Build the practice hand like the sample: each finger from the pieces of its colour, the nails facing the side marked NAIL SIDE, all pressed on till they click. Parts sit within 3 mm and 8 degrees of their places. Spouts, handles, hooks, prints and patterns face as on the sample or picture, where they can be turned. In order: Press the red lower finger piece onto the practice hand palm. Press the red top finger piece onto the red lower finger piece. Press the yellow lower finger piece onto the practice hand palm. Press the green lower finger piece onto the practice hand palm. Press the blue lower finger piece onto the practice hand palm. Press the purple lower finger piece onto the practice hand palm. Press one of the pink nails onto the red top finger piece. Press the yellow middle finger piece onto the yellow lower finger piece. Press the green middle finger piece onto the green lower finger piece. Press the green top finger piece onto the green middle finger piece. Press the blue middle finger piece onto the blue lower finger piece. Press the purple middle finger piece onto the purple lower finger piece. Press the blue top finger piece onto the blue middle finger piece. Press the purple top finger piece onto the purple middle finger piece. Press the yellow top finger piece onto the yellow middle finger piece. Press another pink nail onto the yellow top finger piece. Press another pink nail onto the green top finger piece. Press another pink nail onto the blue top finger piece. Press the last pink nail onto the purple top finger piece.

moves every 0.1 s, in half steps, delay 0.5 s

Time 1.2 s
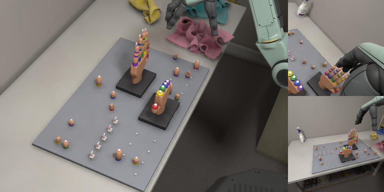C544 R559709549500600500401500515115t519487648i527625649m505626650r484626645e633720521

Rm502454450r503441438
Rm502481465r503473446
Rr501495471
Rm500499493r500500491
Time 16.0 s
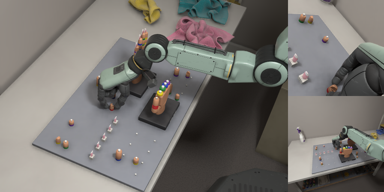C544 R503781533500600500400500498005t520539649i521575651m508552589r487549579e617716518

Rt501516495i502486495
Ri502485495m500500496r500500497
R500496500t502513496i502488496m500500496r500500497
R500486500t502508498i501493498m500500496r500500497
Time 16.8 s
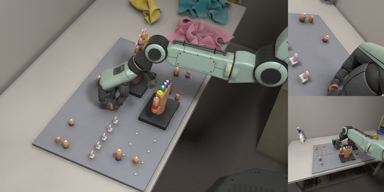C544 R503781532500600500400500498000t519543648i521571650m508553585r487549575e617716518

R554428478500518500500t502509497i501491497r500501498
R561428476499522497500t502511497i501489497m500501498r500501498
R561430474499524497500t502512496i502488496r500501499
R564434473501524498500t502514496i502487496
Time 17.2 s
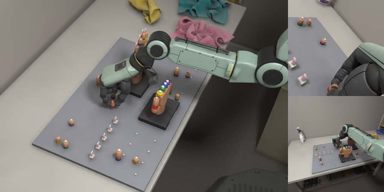C544 R505776532500600500400500501000t519543649i521571650m508553580r487550571e619717518

R566438472501524498500t503515495i503485495
R563448470499524497500
R557464475499520497500i502485495
R544486481501516498500
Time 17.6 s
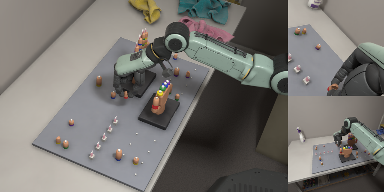C544 R516760528499600500401499514000t519543648i521571650m508554577r486551568e630720514

R530506485501512498500
R516520491
R505524497t502512496i502487496
R500516500t501507498i501492498m500500499
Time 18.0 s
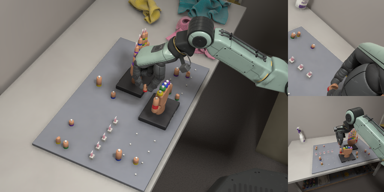C544 R530747522499600500405499532000t520544648i522571650m508554576r486551568e640722511

Rt502506498i501493498
Rm500500501
hold
R500500500500502500500
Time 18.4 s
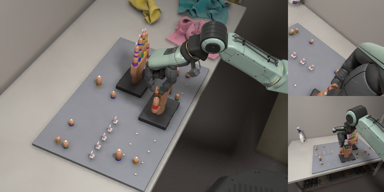C544 R537747518500600500409500541000t520544648i521571650m508554576r486551568e646722510

R503502499501510504500
R504506499502518507500
R504506499503514505500
R501506498
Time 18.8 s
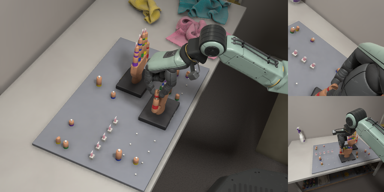C544 R537749518500600500409500541001t520543648i521571650m508554576r486551568e647722510

R498508499
R499512502
R499516502
R500518500
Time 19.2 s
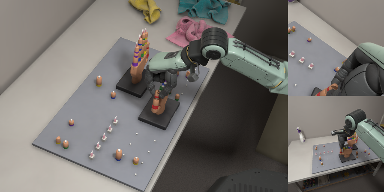C544 R537750518498600501412497547001t520543648i521571650m508554577r486551568e649722510

R503522499500504500500t501508498r500500501
R500526500500508500500t501510498i501492498
R500520500t501511497i502490497m500500499r499500500
R502516501501502498500t501513496i502489496r500500499
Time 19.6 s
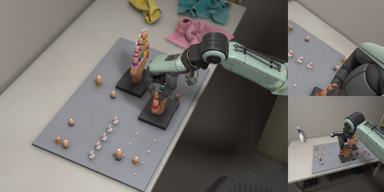C544 R537752518497600502413496549001t520543648i521571650m508554577r486551568e650722510

Rt501514496i502487496
Rt501515495i502486495
Rt501511497i502489497
R500510500t501504499i501496499
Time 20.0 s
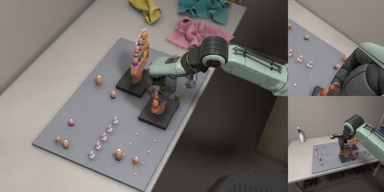C544 R537754518496600502414495551001t520542648i521571650m508554577r486551568e650722510

R500504500t500499500i500501500
R500504500
Rt500499500i500501500
Ri500501500
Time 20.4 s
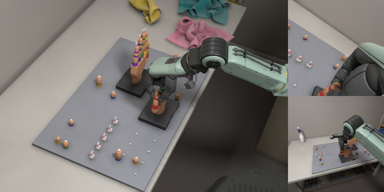C544 R537754518496600502415495552000t519543648i521570650m508554576r486551567e650722510

Rt500497500i499503500
Rt500496500i499504500
Rt500496500
Ri500500499
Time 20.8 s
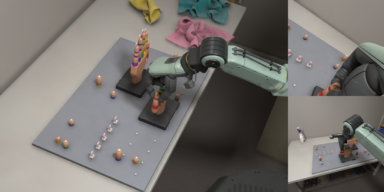C544 R537754518496600502415496552002t519541648i522572650m508554576r486551567e650722510

Rt500498500i500499500m500499506r500498505
R498490499499492497500i500501500m500499505r500497508
R496476499498478493500m500499509r500497508
R496474501496476492500t500503500i500499500m500500510r500499508
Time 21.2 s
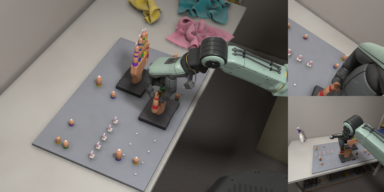C544 R537754518496600502415496552007t519538648i521575650m508554576r486551567e650722510

Ri500497501
R500500500t500504500
Rt500503500i500496500
Rt500503501i501494500
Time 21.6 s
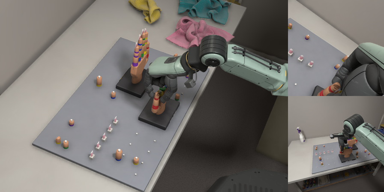C544 R537753518498600501412497548009t519536648i521576650m508553581r487549574e650722510

R500500500500498500500t500503501i501494500
Rt500499500i500498500
Rt501506497i501493497m500499498r500500499
Rt501514495i502487495m500499496r500500496
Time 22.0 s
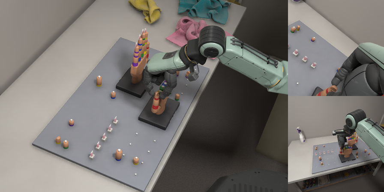C544 R537750518500600500409500541004t519540648i521574651m508553590r486548580e647722510

Rt502518494i503484494
Rm500500496r500500496
Rm500500496r500500497
Rt501509498i501490497m500500496r500500497
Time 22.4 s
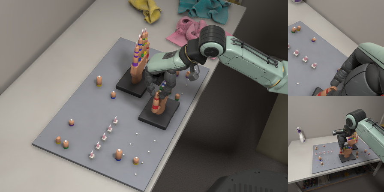C544 R537750518500600500408500540002t519540649i521570651m508553590r486548580e647722510

R500502500500498500500t501504499i500495498m500500496r500501497
R500502500500492500500t501503499i500496498m500501498
R500506500502490501500
R501510498t501505499i501495499m500500502r500500501
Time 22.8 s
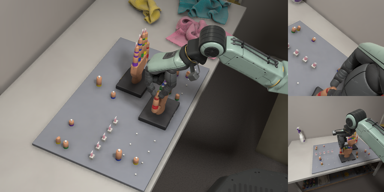C544 R537750518500600500408501540000t519544647i522568650m508552585r487548575e647722510

R501516498500500500500
R500522500498506499500
R502524501500508500500t502507498i501493498
Rt502508498i501491497m500500499
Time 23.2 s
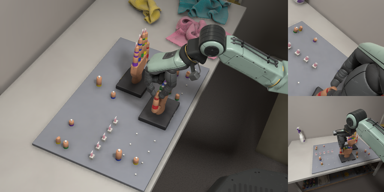C544 R537750518501600500407501536000t519542648i522569650m508553581r486549572e647722511

Rt501509498i501490497r500501499
Rt501510497i501489496m500500498
Rt502511497i502488496
R502514501t501506499i501494499
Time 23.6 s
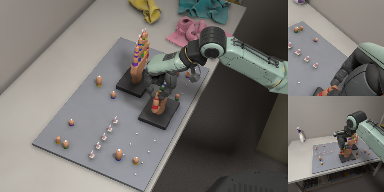C544 R537752518500600500407500538000t519542648i522570650m508553583r486549573e648722511

R500506500t501500500i500500501m500500501r500499501
R500504500t500499500i500501500
Rt500499500
Rt500499500i500501499
Rt501499500i500501500
R500502500t500496500i499504500
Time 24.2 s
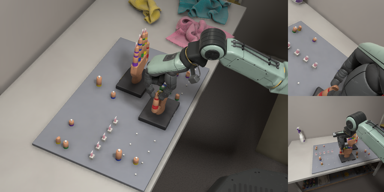C544 R537752518499600500408499539000t519542648i521570650m508553581r486550572e648722511

Rt500496500i499505500
Rt500498500i499504500
R500490500t501498500i500503500m500500503r500500503
R500476500t501497500i500503500r500499505
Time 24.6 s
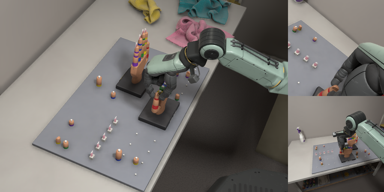C544 R537752518500600500408500539003t518540648i521571650m508553582r486549573e648722510

R494464504500502500500r500499505
R488462511m500500503
R475468525r500500502
R456482544m499500503
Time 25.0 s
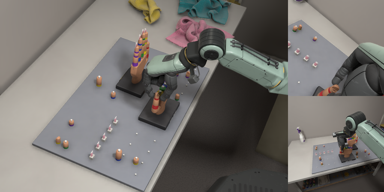C544 R537752518500600500408500539008t519537648i521576650m508553582r486549573e648722510

R438498557498502499500m499500503
R427512566500504500500
R424524569500504500500
R426532570502506501500
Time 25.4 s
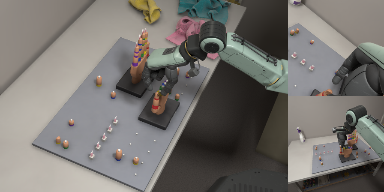C544 R536745519500600500408500540013t519534648i521579650m508553585r487548578e644722511

R426538568501508503500
R426542568501512503500
R429548567501516503500
R432552564501518503500
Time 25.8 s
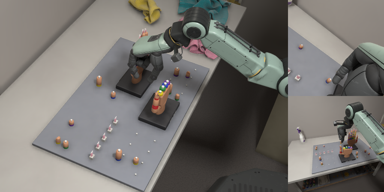C544 R523744531501600500409501541013t519534648i521579650m508552589r486548579e631720513

R438554557501522503500
R448552548501522503500
R463546534503518503500
R480536516503510503500
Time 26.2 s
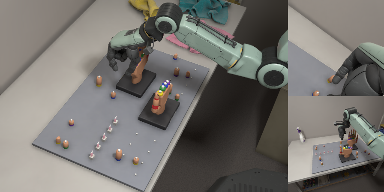C544 R507752546501600499411501546013t519534648i521579650m508552589r486548579e617716518

R492526506502506501500
hold
hold
hold
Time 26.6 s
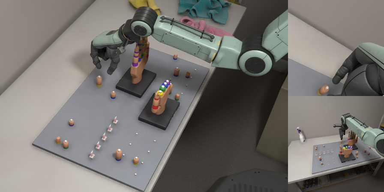C544 R494764559501600499419502559013t519534648i521579650m508552589r486548579e603710523

R501514498
R501526498
R501530498
R500526500i500498500
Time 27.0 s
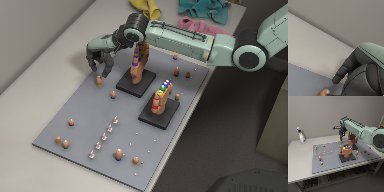C544 R491769561501600500423501563013t519534648i521579650m508552589r486548579e600708524

R502520501t500503500i500495500
R502512501
Rt500503501i500495500
Rt500503501i500495500
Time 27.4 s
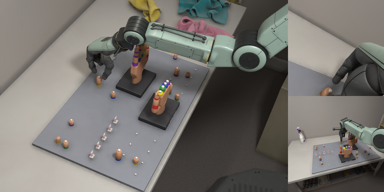C544 R491772561501600500423501563013t519534648i521579650m508552589r486548579e600708524

Rt500504500i501495500
Rt500506500
Rt500505498i501495498m500500499
Rt501510497i501490497m500500496r500501497
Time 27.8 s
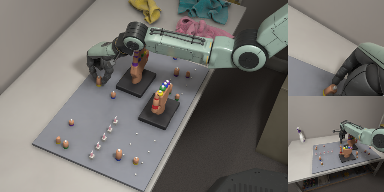C544 R491777561501600500423501563009t519536648i521575650m508552589r486548579e600708524

Rt501514495i502485495r500500496
Ri502486495m500500496
R500498500t501514496i502486495m500500496r500500497
R501484498499498502500r500500497
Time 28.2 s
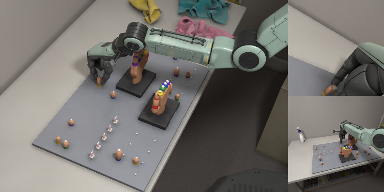C544 R491777561501600500423500563005t519538649i521572651m508553590r486548579e600708524

R504468495m500500496r500500497
R518452485500496500500m500500496r500501497
R531440470501494498500r500501497
R545434460501492498500m500500497r500501497
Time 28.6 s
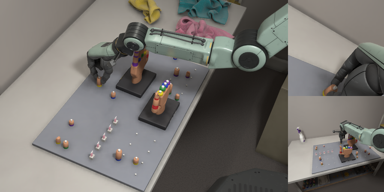C544 R491777561501600500423500563003t519539648i521571650m508553586r487548576e600708524

R556434453500490500500t502515496m500500497r500501497
R566438448498490499500
R571442446499490497500m500501498r500502498
R574446445499490497500
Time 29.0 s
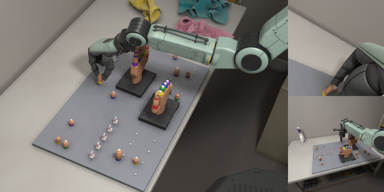C544 R493770560500600500421500562003t519539648i521570650m508553581r486549572e603710523

R575450445499490497500
R579454446499490497500
R582458445499490497500
R580466445499488497500
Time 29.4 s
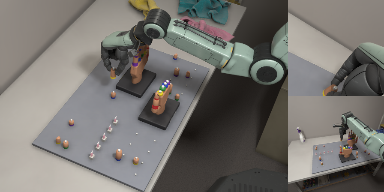C544 R504756550499600500418499557003t519539649i521570650m508553577r486550568e615716518

R574478449499488497500
R560494459499490497500
R546506471499492497500
R525518481499494497500
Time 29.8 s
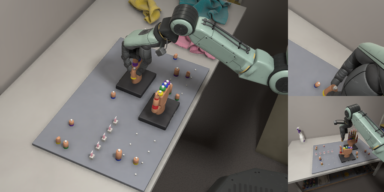C544 R521745538499600500414499550004t520539649i521571650m508554576r486552567e629720514

R509526492
R501518498
hold
hold
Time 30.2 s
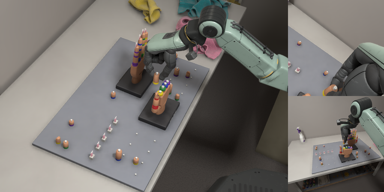C544 R537739527499600501410499543004t520539649i521571650m508554576r486552567e642722511

R502500501
hold
R499504502501500503500
R497506503
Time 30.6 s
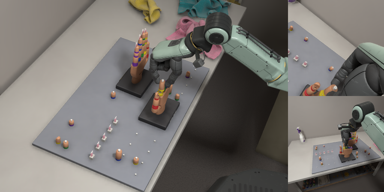C544 R540743525500600500409500541004t520539649i521571650m508554576r486552567e647722511

R497506501501500503500
R498506499
R500508500
R500510500
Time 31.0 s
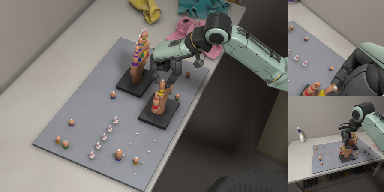C544 R540744525500600500409500541004t520539649i521571650m508554576r486552567e647722511

R500514500
R500516500
R502520501
R502526501
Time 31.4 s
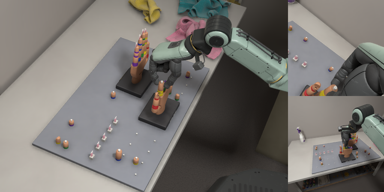C544 R540745525499600501409498541004t520539649i521571650m508554576r486552567e649722511

R500524500
R500524500
hold
hold
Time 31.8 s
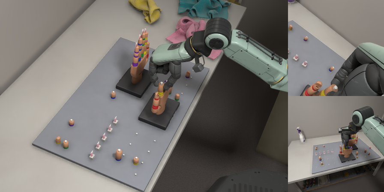C544 R540747525498600501409498541004t519539649i521570650m508554576r486552567e650722511

R500514500t501508498i501492498
R500504500t500501500i500499500
R500504500t500499500i500500499
Ri500500499
Rt500500499i500501500
Rt500499500i500501500
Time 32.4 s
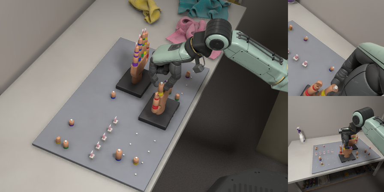C544 R540747525497600501409497541004t519539648i521570650m508554576r486552567e650722511

Rt500496500i499504500
Rt500495500i499505500
Rt500497500m500500501r500500501
R500492500t501500500m500501504r500498505
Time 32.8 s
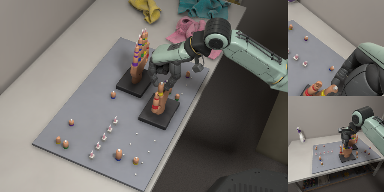C544 R540747525498600501409498541006t519537649i521572649m508554576r486552567e650722511

R500478500i500501500m500499508r500499506
R499468502i500501500m500499505r500499506
R501464504m500499507r500499506
R506472515t500499500m500499506r500499505
